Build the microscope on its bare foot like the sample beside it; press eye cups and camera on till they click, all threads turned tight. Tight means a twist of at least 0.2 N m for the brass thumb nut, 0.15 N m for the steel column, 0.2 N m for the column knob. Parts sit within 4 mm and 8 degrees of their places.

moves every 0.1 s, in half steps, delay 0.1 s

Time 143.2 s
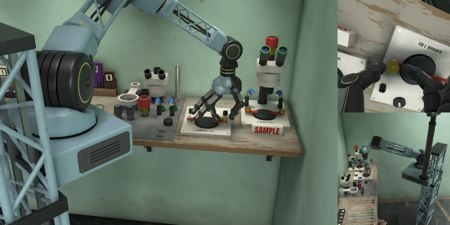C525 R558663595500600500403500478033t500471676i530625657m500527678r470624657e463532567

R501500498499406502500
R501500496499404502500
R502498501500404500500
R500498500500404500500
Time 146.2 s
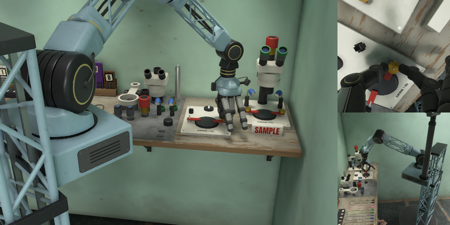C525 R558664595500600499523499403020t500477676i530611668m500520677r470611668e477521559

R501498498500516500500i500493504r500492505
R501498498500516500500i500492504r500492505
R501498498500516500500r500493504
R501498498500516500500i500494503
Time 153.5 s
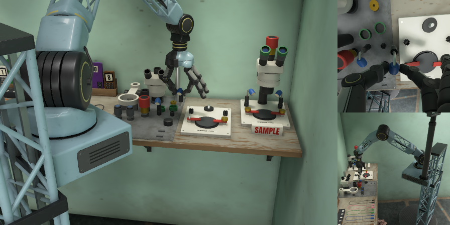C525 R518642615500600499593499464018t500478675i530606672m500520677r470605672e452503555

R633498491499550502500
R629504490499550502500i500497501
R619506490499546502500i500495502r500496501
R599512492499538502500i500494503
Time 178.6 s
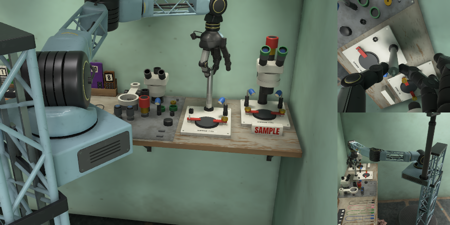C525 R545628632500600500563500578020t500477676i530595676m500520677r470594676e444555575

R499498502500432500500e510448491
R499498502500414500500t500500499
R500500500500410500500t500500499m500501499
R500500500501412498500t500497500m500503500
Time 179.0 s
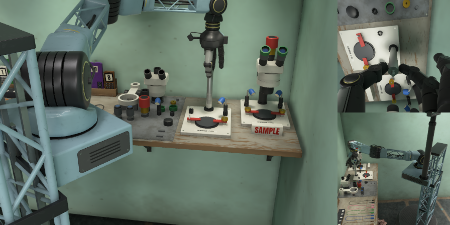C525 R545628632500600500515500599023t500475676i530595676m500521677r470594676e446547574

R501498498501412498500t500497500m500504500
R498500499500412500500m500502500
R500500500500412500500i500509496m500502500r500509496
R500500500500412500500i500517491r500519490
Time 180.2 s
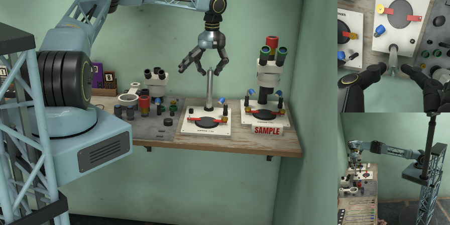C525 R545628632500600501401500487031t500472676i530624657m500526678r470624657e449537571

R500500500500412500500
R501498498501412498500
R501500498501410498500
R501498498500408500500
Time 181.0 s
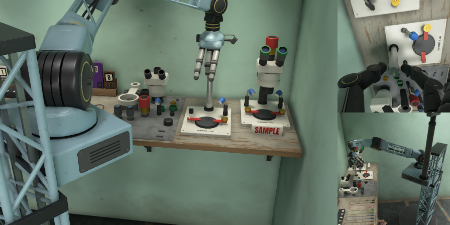C525 R545628632500600500484500401031t500472676i530624657m500526678r470624657e453529568

R503498499501408498500
R500500500501408498500
R498498499500408500500
R502498501500410500500
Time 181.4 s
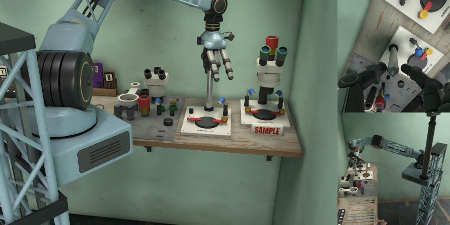C525 R545628632500600500546500411031t500472676i530624657m500526678r470624657e455525566

R503500499500410500500
R500500500500408500500
R499498502500406500500
R502498501500410500500
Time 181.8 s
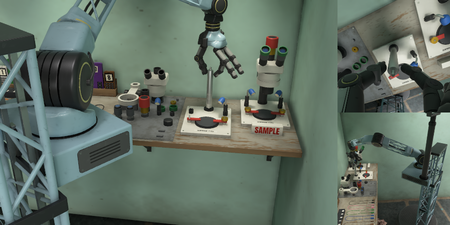C525 R545628632500600500586500450031t500472676i530624657m500526678r470624657e458522564

R502498501500438500500
hold
R498500499
hold
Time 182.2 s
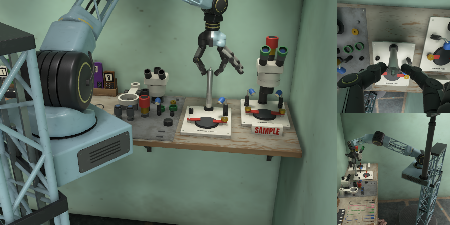C525 R546628632500600500599500483031t500472676i530624657m500526678r470624657e461519563

R501500498502500501500
hold
hold
hold
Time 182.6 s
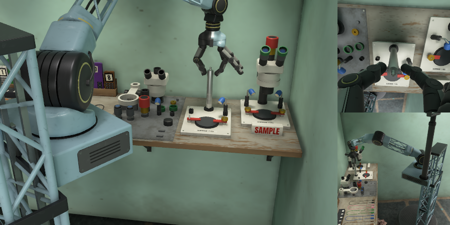C525 R546628632500600501599500484031t500472676i530624657m500526678r470624657e461519563

R501500498500502500500t500503500m500497500
R501500498500504500500t500505500m500495500
R502502501500508500500m500495500
R500502500500514500500t500505500m500495500
R501500498498542499500t500499500m500495500
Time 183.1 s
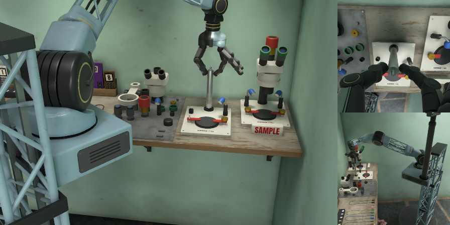C525 R546628632500600501598500478023t500475676i530624657m500521678r470624657e461520563

R501500498500574500500m500498500
R500500500500592500500t500509497i500497503m500488495r500497502
R500500500500596500500t500518493i500494505m500478490r500493506e475528516
R498500499500594500500t500523491i500493506m500470485r500492506e472534519
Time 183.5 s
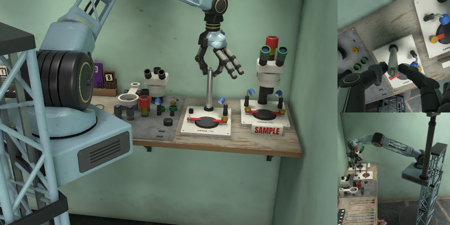C525 R546628632500600500576500435020t500475676i530623658m500519678r470622659e458522564

R498498499500592500500i500492506m500471486r500492506
R501498498499592502500i500492506r500492506
R500498500499592502500i500492506r500492505
R498498499500592500500i500492505r500492505
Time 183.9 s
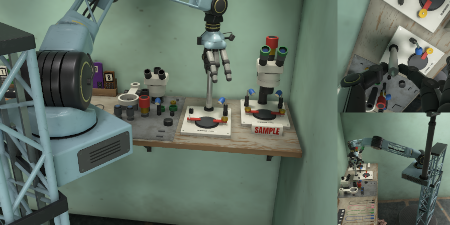C525 R545628632500600500513500401018t500477675i530612667m500519677r470611667e454529568

R498498499500590500500i500492505r500492505
R500498500500590500500i500492505r500492505
R500498500500590500500i500492505r500492504
R500498500500592500500i500492504r500492504
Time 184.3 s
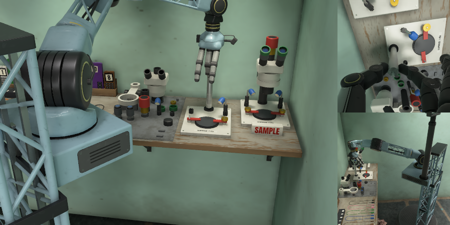C525 R545628632500600500452500412018t500477675i530603673m500519677r470602673e451533570

R500498500500592500500r500493504
R500498500500592500500
R500498500500590500500i500497501
R499498502500590500500
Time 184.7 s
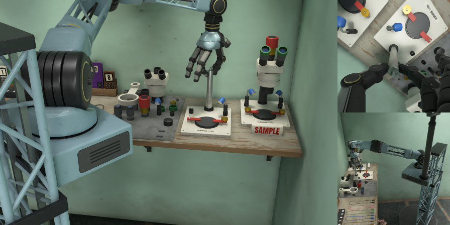C525 R545628632500600500409500459018t500477675i530597675m500519677r470595676e449537571

R499498502500590500500
R499498502500592500500
R499498502500592500500
R501498503502590501500
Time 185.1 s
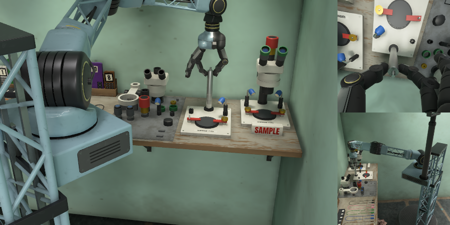C525 R545628632500600500402500521018t500477675i530595676m500519677r470595677e447540572

R502498501500588500500
R502498501500588500500
R502498501500588500500
R502498501500588500500
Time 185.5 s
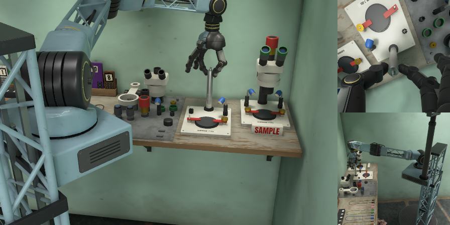C525 R545628632500600500427500568018t500477675i530595676m500519677r470595677e447543573

R502498501500586500500e496520505
R502498501500586500500
R502498501500588500500
R502498501500588500500
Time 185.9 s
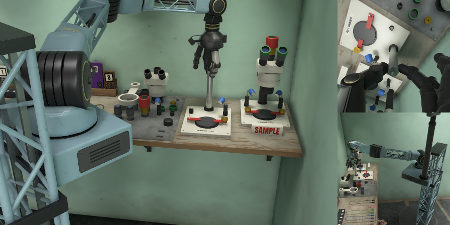C525 R545628632500600500479500598018t500477675i530595676m500519677r470595677e446546574

R502498501500588500500
R503498499500588500500e496528505
R503498499500588500500e495540507
R503498499500578500500e495544507
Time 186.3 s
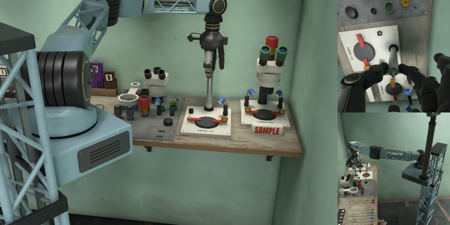C525 R545628632500600500546500589018t500477675i530595676m500519677r470595677e445552575

R503498499502546501500
R502498501502518501500
R502498501500502500500
hold
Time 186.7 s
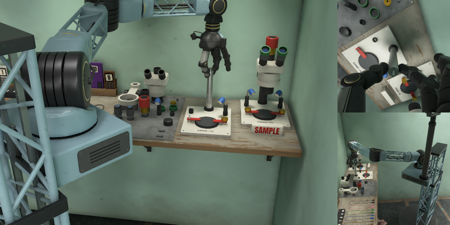C525 R545628632500600501564499577018t500477675i530595676m500518677r470595677e444555575

R500500500500500500500
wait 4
R500500500500500500500
hold
hold
hold
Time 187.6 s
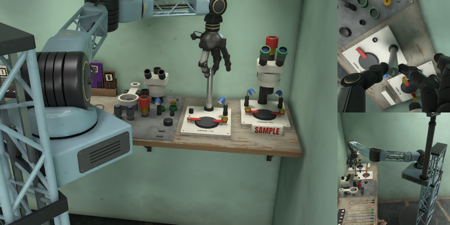C525 R545628632500600500565499576018t500477675i530595676m500519677r470595677e444555575

R502498501500498500500t500513496m500482493
R503496499500490500500t500502499m500497499
R503496499500462500500t500499500m500501500e508462495
R500498500500432500500e510444491
R500496500500414500500
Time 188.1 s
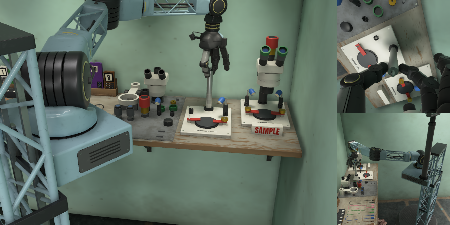C525 R545628632500600500551500586022t500475676i530595676m500520678r470595677e445553575

R500500500501412498500t500500499m500501500
R499500502501412498500t500497499m500503499
R498500499500412500500
R501498498500410500500t500497500m500502500
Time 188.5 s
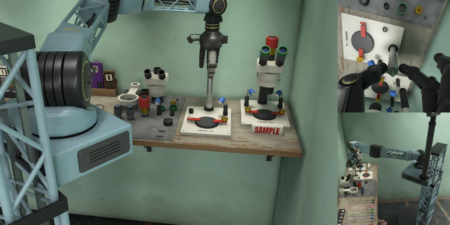C525 R545628632500600501485499599027t500473675i530595676m500523677r470595677e446546573

R501500498500412500500t500499500i500504498m500502500r500504498
R498500499500412500500i500515492m500502501r500516491
R500500500501412498500i500517491m500502501r500522487
R501498498501412498500t500500501i500516490r500521486
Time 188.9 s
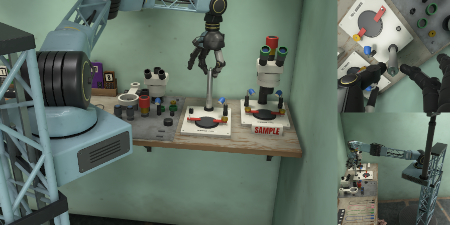C525 R545628632500600501430500571030t500472675i530607670m500525678r470608669e447542573

R499498497500412500500i500514490m500501500r500514489
R501500498500412500500i500512491r500509493
R500502500500412500500i500509493
R501498498501412498500r500503498
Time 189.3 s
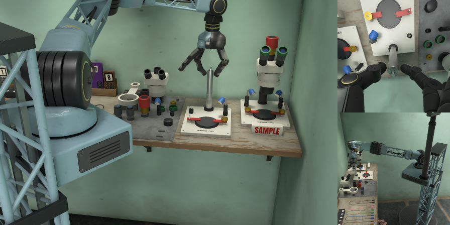C525 R545628632500600501403500525031t500472676i530622660m500526678r470623658e448540572

R498498499501410498500i500502498
R501498498500412500500
R501500498500412500500
R503498499500410500500r500501499
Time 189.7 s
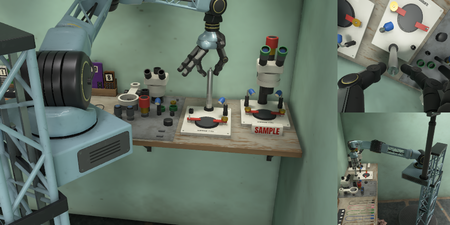C525 R545628632500600500407500464031t500472676i530624657m500526678r470624658e449536571

R501500498501410498500
R501500498501408498500
R500500500500408500500r500502498e507488494
R500498500500408500500
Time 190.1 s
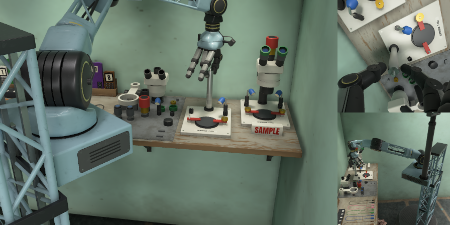C525 R545628632500600501453501412031t500472676i530624657m500526678r470623658e452531569

R500500500500410500500
R501498498500408500500
R503498499501408498500
R503500499501408498500
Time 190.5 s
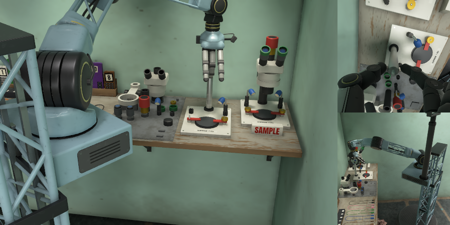C525 R546628632500600500516500401031t500472676i530624657m500526678r470623659e454528567

R500500500500408500500
R500498500500408500500
R502500501500410500500
R500500500500408500500
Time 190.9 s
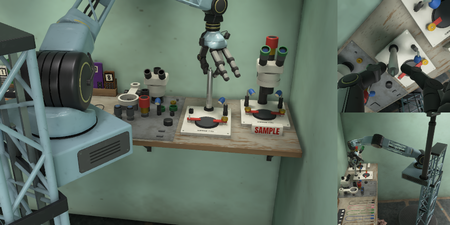C525 R546628632500600500572500430031t500472676i530624657m500526678r470623659e458524565

R500498500500406500500
R500498500500410500500
R500498500500438500500
hold
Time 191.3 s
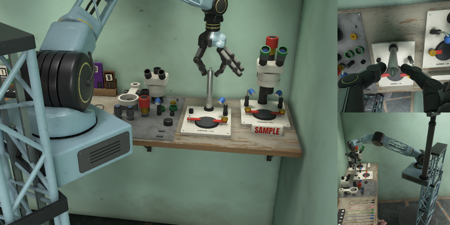C525 R546628632500600500598500482031t500472676i530624657m500526678r470623659e461520563

hold
hold
hold
hold
R503502499502502501500t500504500m500497500r500502498
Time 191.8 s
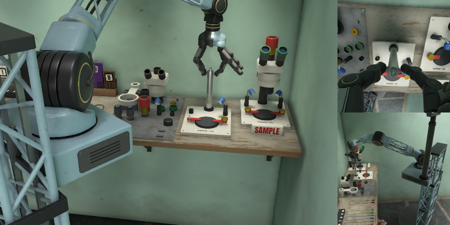C525 R546628632500600500599500483031t500472676i530624657m500526678r470623659e461520563

R503502499500504500500t500506500m500495500
R501500498500508500500
R500500500500514500500t500501500m500495500
R500500500500542500500m500495500
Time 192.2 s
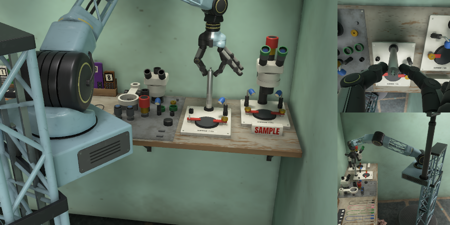C525 R546628632500600500598500478023t500475676i530624657m500521678r470622659e461520563

R501500498500574500500m500495500
R500500500500592500500t500508498i500499501m500494498r500502498
R498500499500596500500t500516494i500493506m500483492r500499501e476526514
R499500497500594500500t500523491m500472486r500495504e472534519
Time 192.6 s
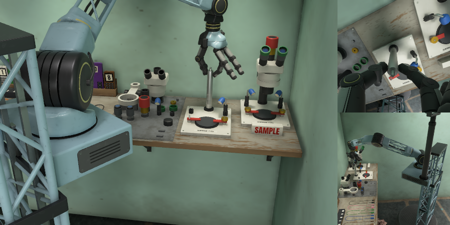C525 R546628632500600500570500429020t500476676i530623658m500519678r470621660e457524565

R498500499500592500500t500522491i500492506m500470485r500492506
R498498499500592500500t500522491i500492506r500491507
R501498498500592500500i500492506r500492506
R500498500499592502500i500492505r500492505
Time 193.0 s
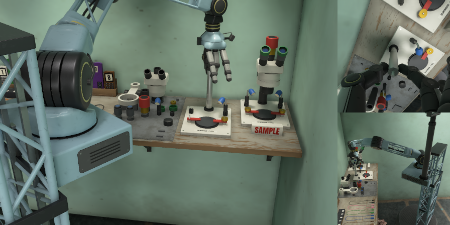C525 R546628632500600500521500402018t500477676i530614665m500519678r470613666e454528568

R500498500499590502500i500492505r500495503
R500498500500590500500i500492505r500496502
R498498499500590500500i500492505r500494503
R498498499500592500500i500492505r500494503
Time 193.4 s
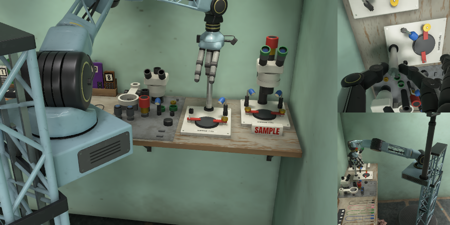C525 R545628632500600500459500409018t500478676i530605672m500519678r470606671e452532569

R500498500500592500500i500494503r500494503
R499498502500592500500r500494503
R499498502500590500500
R499498502500590500500i500498501r500496502
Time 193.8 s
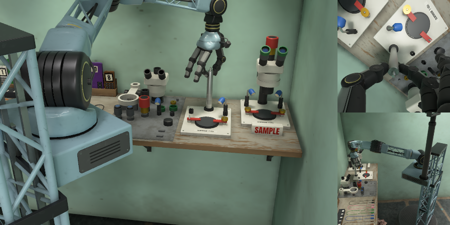C525 R545628632500600500409500459018t500478676i530597675m500519678r470598675e449537571

R499498502500590500500
R499498502500592500500
R501498503500590500500
R501498503502590501500
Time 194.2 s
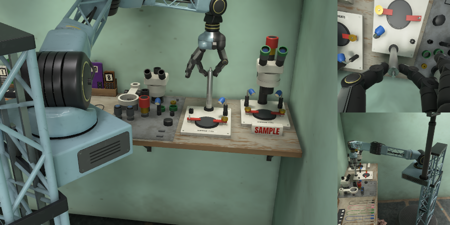C525 R545628632500600500401500513018t500478676i530596676m500519678r470596676e448540572

R501498503502588501500
R501498503500588500500
R501498503500588500500
R501498503500588500500
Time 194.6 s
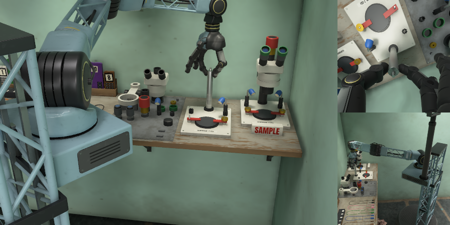C525 R545628632500600500432500574018t500478676i530596676m500519678r470596676e446544573

R503498503500588500500
R503498503500586500500
R504498501500586500500
R504498501500588500500
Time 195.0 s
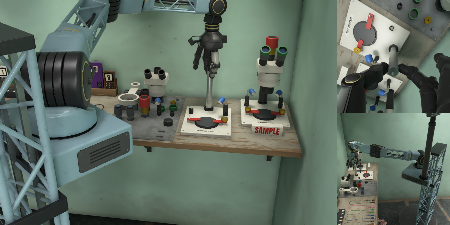C525 R545628632500600500479500598018t500477676i530596676m500519678r470596676e446546574

R504498501500588500500e499518504
R504498501502588501500e495534507
R504498501502588501500e495546509
R504498500500578500500e495546507
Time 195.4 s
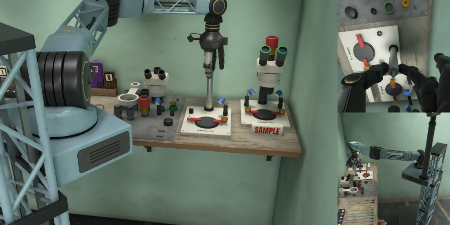C525 R545628632500600501546499589018t500477676i530596676m500519678r470596676e445553575

R504498500500546500500
R504498500500516500500
R503498499500502500500
hold
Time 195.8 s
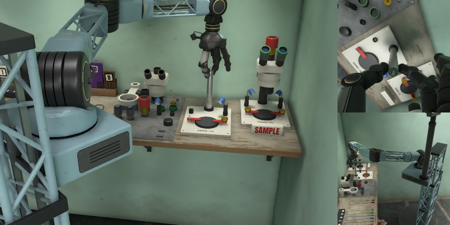C525 R545628632500600500564500577018t500477676i530596676m500519678r470596676e444556575

R500500500500500500500
hold
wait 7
R502498501500498500500t500513495m500481492
R502496501500490500500t500502499m500496499
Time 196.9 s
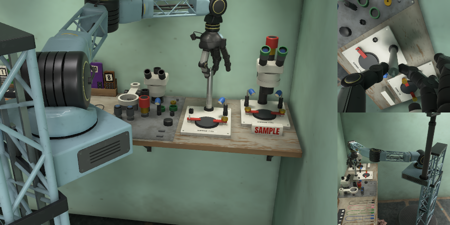C525 R545628632500600500564500577018t500477676i530596676m500519678r470596676e444556575

R503496499500462500500t500499500m500501500e507462494
R502498501500432500500e510446491
R502496501501416498500t500500499m500501500
R500500500501412498500
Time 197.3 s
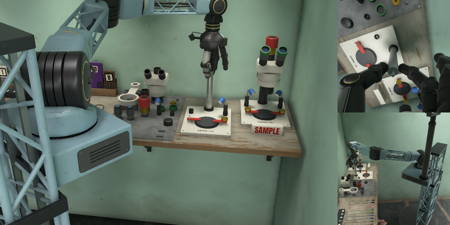C525 R545628632500600500537500593023t500475676i530595676m500521678r470596676e446549574

R497500501500412500500t500497500m500504500
R500500500500410500500t500497500
R501500498500412500500t500497500
R500500500500412500500i500507497m500502500r500507497
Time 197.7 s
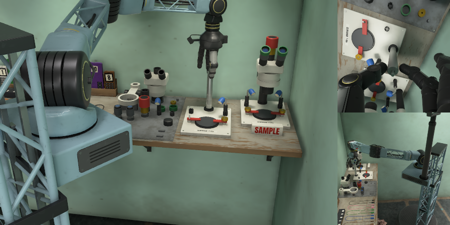C525 R545628632500600500484500599027t500473676i530595676m500523678r470596676e446546574

R498498499501412498500t500501500i500517490r500517490
R501500498501412498500t500501500i500517490m500501500r500517490
R499500497500412500500i500515490m500501500r500515490
R501498498500412500500i500514490r500514490
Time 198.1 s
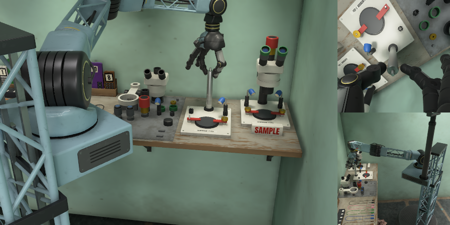C525 R545628632500600501424500565030t500472676i530611667m500525678r470611667e447542573

R501498498500412500500i500510491r500510492
R501500498501412498500i500507494r500507494
R498500499501412498500
R500500500500412500500i500502498r500502498
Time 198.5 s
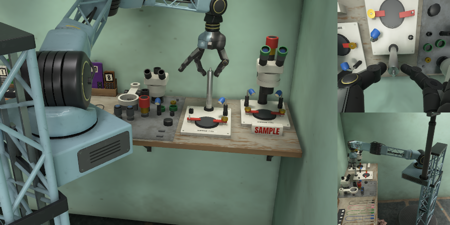C525 R545628632500600501400500509030t500472676i530623658m500526678r470623658e448539572

R501498498500412500500
R501500498500412500500
R501500498501410498500
R501498498501410498500
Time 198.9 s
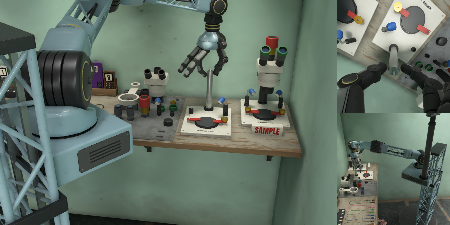C525 R545628632500600501413500450031t500472676i530624657m500526678r470624657e450535570

R501500498500408500500e507486494
R501500498500408500500
R502500501500408500500
R502498501501410498500
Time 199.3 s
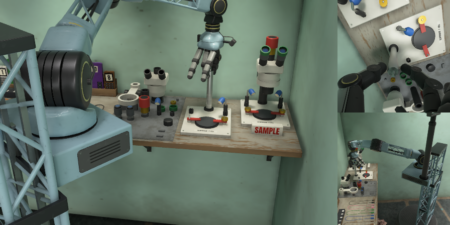C525 R545629632500600501461501408031t500472676i530624657m500526678r470625657e452532569

R500498500500408500500
R500500500500408500500
R503498499500408500500
R501500498501410498500
